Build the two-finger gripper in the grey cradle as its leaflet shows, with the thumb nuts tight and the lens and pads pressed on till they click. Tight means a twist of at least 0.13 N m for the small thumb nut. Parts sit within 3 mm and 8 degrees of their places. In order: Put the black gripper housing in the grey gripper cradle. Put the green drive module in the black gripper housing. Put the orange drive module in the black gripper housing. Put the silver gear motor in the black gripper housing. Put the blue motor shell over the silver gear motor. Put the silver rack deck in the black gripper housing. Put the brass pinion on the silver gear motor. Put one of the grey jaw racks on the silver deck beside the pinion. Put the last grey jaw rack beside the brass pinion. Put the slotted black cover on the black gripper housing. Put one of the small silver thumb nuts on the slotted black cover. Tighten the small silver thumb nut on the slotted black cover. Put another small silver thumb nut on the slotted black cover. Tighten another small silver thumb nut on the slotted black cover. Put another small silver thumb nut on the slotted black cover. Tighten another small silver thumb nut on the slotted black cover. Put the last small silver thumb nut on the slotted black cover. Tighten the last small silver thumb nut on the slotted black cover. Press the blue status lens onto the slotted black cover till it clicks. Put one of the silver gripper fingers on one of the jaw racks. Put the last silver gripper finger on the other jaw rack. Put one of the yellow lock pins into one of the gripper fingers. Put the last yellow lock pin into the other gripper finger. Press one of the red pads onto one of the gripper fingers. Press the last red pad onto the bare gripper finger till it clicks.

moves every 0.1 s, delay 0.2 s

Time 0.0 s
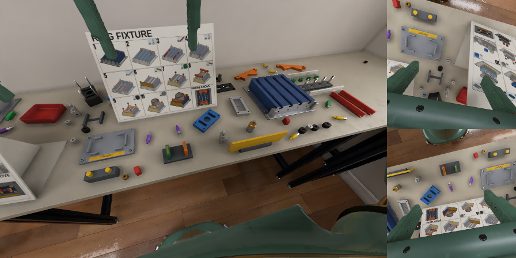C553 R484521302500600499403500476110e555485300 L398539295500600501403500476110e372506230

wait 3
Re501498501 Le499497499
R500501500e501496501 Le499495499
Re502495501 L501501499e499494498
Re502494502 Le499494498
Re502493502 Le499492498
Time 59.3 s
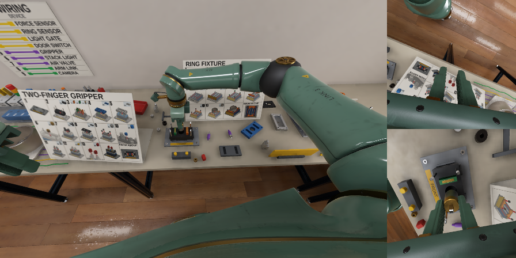C553 R485614341500600500497500600024e554545322 L413566275500600500403500477019e364524222

hold
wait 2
R500500499
R500502499
R500502499
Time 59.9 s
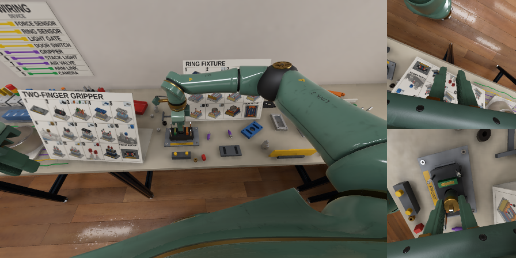C553 R485617341500600500497500600024e554548322 L413566275500600500403500477019e364524222

R501502500
R501503500
R500504500
R500505500
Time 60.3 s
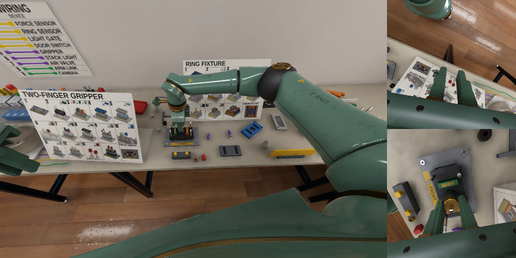C553 R485618341500600500497500600024e554548322 L413566275500600500403500477019e364524222

R500504499
R501504499
R501505500
R501505500
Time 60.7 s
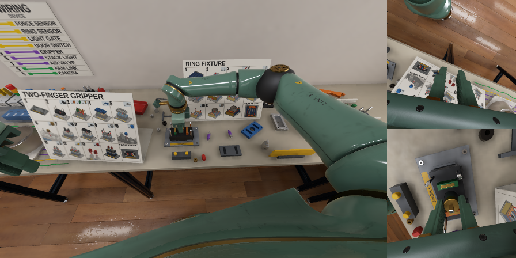C553 R485620341500600500497500600024e553549322 L413566275500600500403500477019e364524222

R500504500
R500504500
R500505499
R501505499
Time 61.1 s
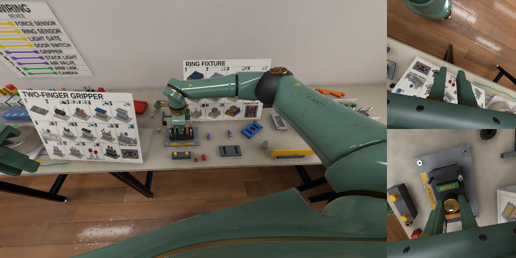C553 R485623341500600500497500600024e553551321 L413566275500600500403500477019e364524222

R501504500
R500504500
R500505500
R500505499
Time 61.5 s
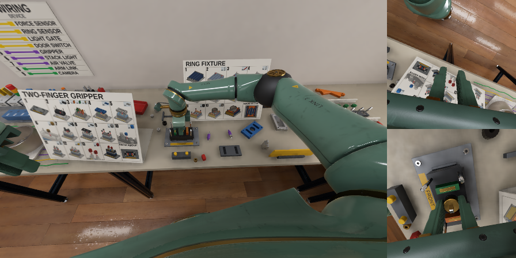C553 R485625341500600500497500600024e553552321 L413566275500600500403500477019e364524222

hold
hold
R500500501
hold
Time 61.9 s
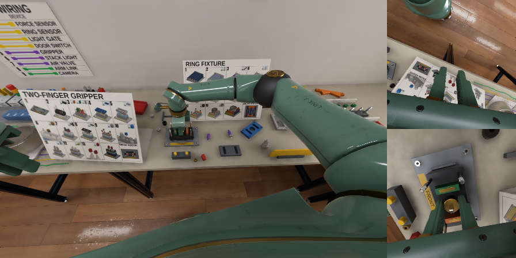C553 R485625341500600500497500600024e552552321 L413566275500600500403500477019e364524223

hold
R500500500
R500499500
hold
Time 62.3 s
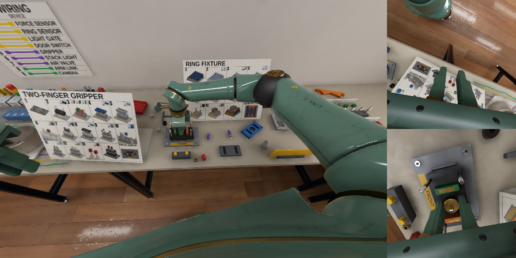C553 R485625341500600500497500600024e552552321 L413566275500600500403500477019e364524222

hold
hold
R500500500500500500515
R500500500500500500510
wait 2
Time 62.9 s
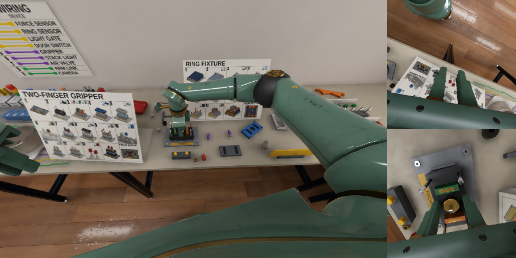C553 R485625341500600499497501600039e552552321 L413566275500600500403500477019e364524222

R501496499
R501483499
R501471500
R505466500500498500505
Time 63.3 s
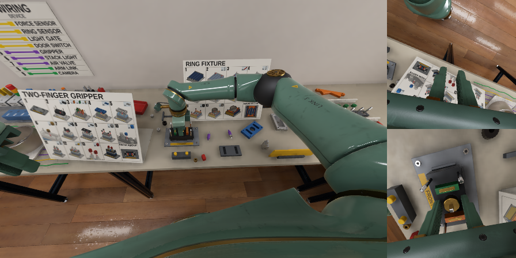C553 R485624341500600500497500600034e553552321 L413566275500600500403500477019e364524222

R513469500500496500506
R530478502500494500500
R546487504500492500504
R554494504500490500500
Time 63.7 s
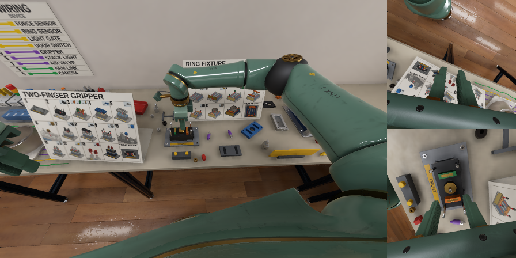C553 R489610341500600500493500600040e557544323 L413566275500600500403500477019e364524222

R555498504499490499505
R555500504499491499500
R555500504499491499504
R556501504499491499500
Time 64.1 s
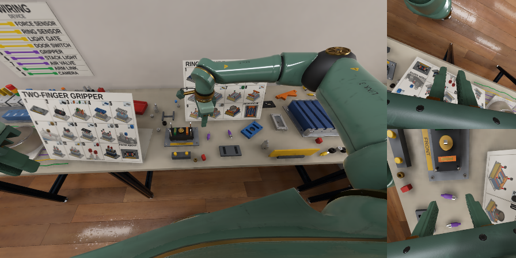C553 R512608343500600500479500598049e577539320 L413566275500600500403500477019e364524222

R556501504500491500504
R555500505500491500500
R555499504499491499504
R555500504499491499500
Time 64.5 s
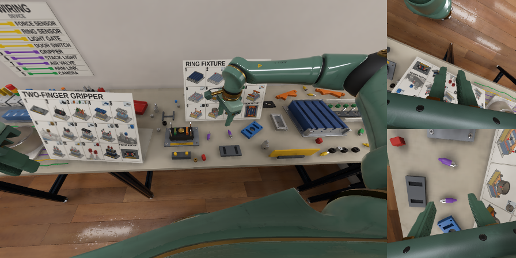C553 R536608345499600501466499594057e597537312 L413566275500600500403500477019e364524222

R554500505500491499504
R553501504500491499500
R548503504500492500500
R534510503500493500500
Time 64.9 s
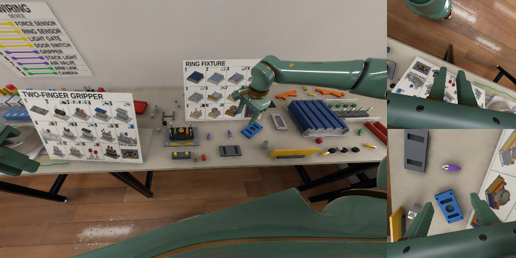C553 R560608347500600500453500588065e612536301 L413566275500600500403500477019e364524222

R519516501500494499500
R507511500
R502503500500500499505
hold
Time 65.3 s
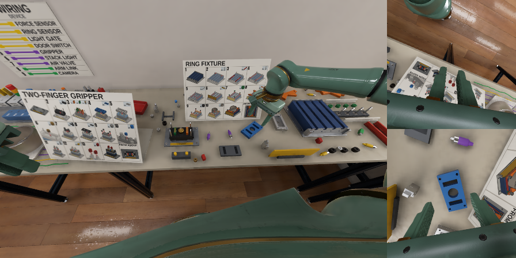C553 R573613348500600500444500583065e618537294 L413566275500600500403500477019e364524222

R500500500500500500497
hold
hold
hold
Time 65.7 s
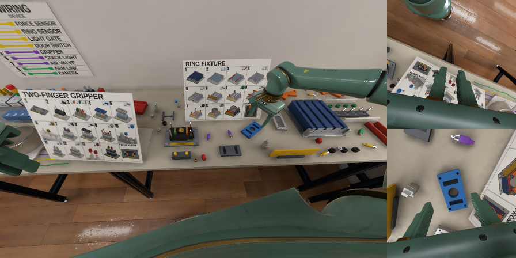C553 R573613348500600500444500583068e618538295 L413566275500600500403500477019e364524222

R500499499
R500501500
R502510501500499500500
R504520503
R506528504500498500500
R506531504
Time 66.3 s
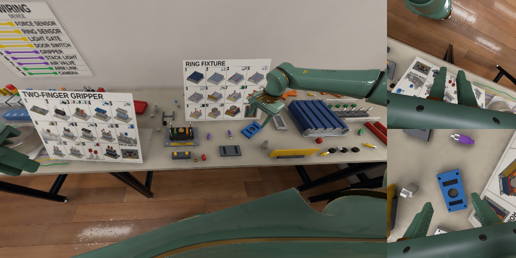C553 R574615348500600500443500582068e618538295 L413566275500600500403500477019e364524222

R505526503501499500500
R504519503501499500500
R502509502
R501502500
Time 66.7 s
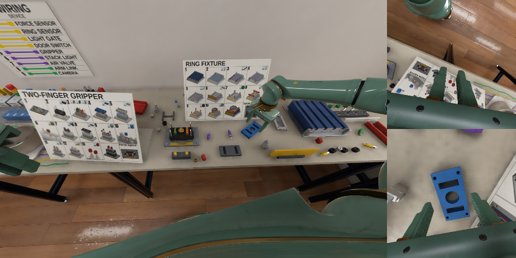C553 R576628350500600500442500581068e616543297 L413566275500600500403500477019e364524222

hold
hold
R500505500
R500511500
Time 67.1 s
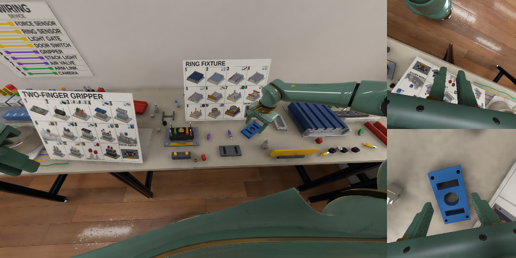C553 R577630351500600500441500581068e615544297 L413566275500600500403500477019e364524222

R500514499
R500512499
R500507499
hold
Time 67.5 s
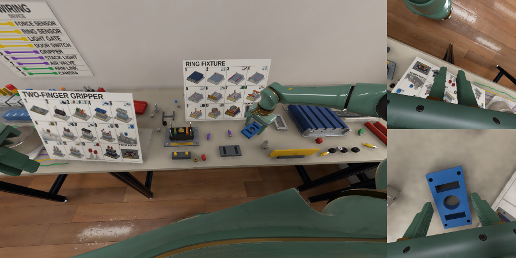C553 R577634351500600500441500581068e615546298 L413566275500600500403500477019e364524222

hold
R500499500500500500460
R500500500500500500460
R500500500500500500460
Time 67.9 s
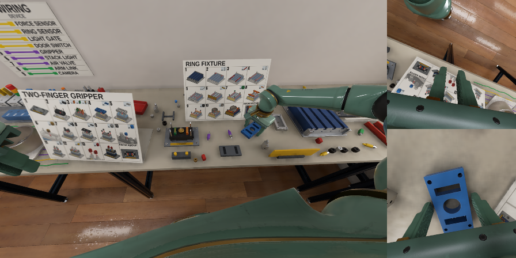C553 R577636351500600500441500581068e614546299 L413566275500600500403500477019e364524222

R500500500500500500490
R500500500500500500490
R500500500500500500490
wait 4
R500486500
R500470500
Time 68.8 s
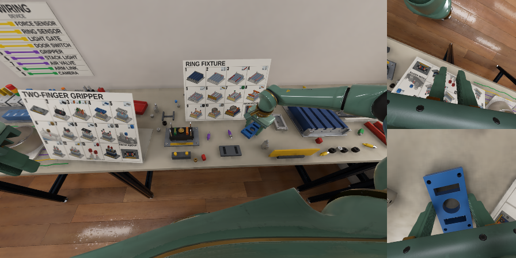C553 R577636351500600500441500581055e614546299 L413566275500600500403500477019e364524222

R500457500500502500500
R498450499500505500500
R491450499499508500500
R481456498499509500500
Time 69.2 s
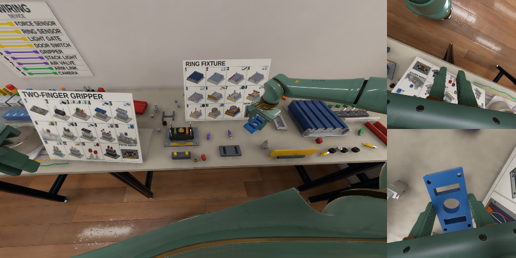C553 R577622351500600501443500582055e617542296 L413566275500600500403500477019e364524222

R465472496500509500500
R452487495500509500500
R448496494500509500500e474497525
R447498494500508501500
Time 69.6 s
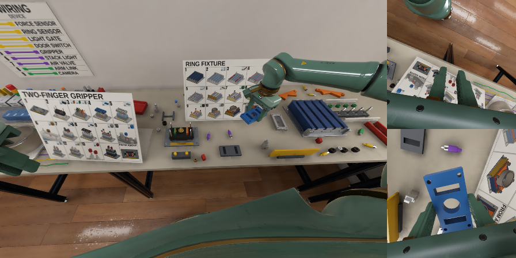C553 R565607349500600500454500589055e616537297 L413566275500600500403500477019e364524222

R447499493500508501500
R448499493500508501500
R448499493500508500500
R447499494500508500500
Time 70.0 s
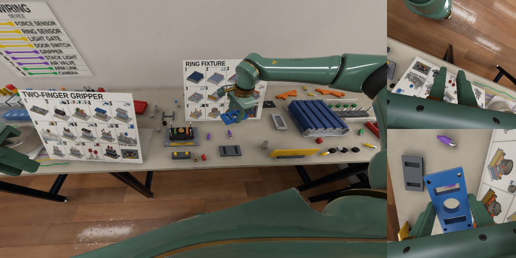C553 R542607347500600500466500594055e604536308 L413566275500600500403500477019e364524222

R447499494501508501500
R448499494501508501500
R448499493500508501500
R448499493500508500500
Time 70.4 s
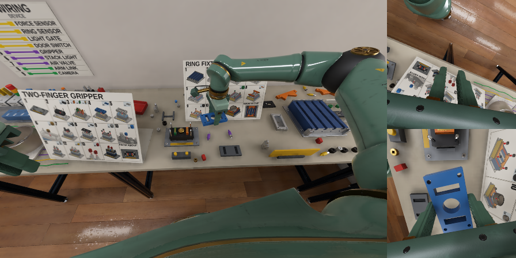C553 R519607344500600500478500598055e588538317 L413566275500600500403500477019e364524222

R449499494501508500500
R453500495501507501500
R465505496501506501500
R479510497500505501500
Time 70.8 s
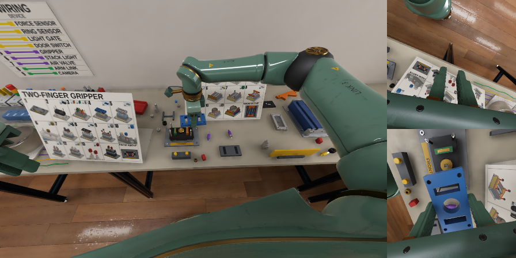C553 R496607342501600500491501600055e568540322 L413566275500600500403500477019e364524222

R491508499500503501500
hold
R500499500
hold
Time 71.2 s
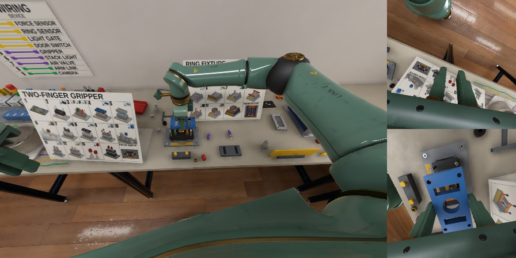C553 R488610341500600499497501600055e558543323 L413566275500600500403500477019e364524222

hold
R499500500
R497502500
R496502499
R495502499
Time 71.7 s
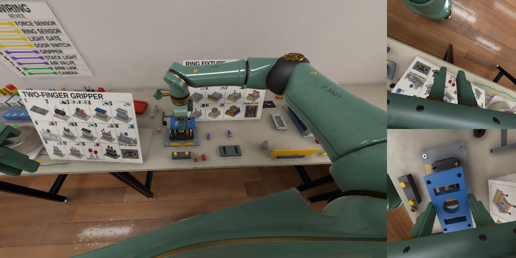C553 R488610341500600500497500600055e557543323 L413566275500600500403500477019e364524222

R495502499501501500500
R496502500
R498502500500500500500
R499503499
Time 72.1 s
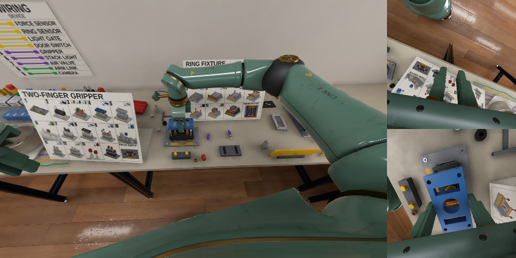C553 R486612341500600500498500600055e555544322 L413566275500600500403500477019e364524222

R500503499
R500503499
R500504499
R500504500
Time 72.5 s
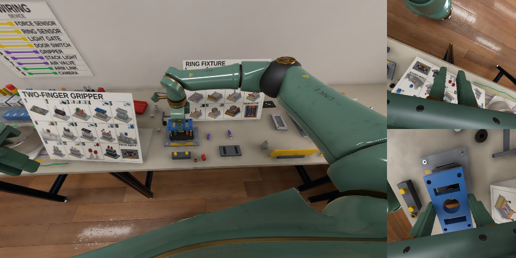C553 R485613341500600500498500600055e554545322 L413566275500600500403500477019e364524222

R500504500
R500505500
R500505500
R501504500
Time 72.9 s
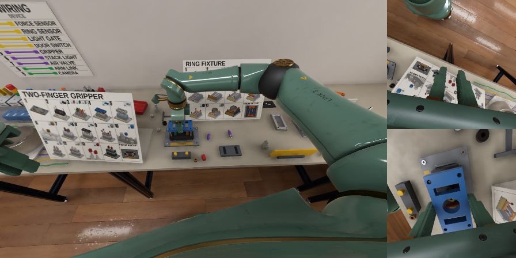C553 R485616341500600500498500600055e554546322 L413566275500600500403500477019e364524222

R501504500
R500505500
R500505499
R500505500
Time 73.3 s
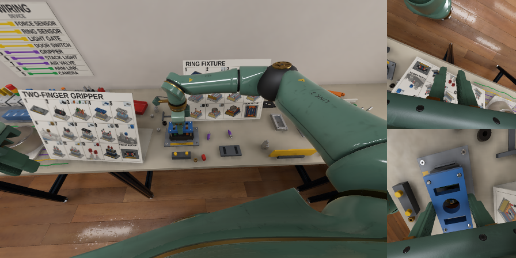C553 R485618341500600500498500600055e554548322 L413566275500600500403500477019e364524222

R500504500
R500504499
R501504500
R501505500
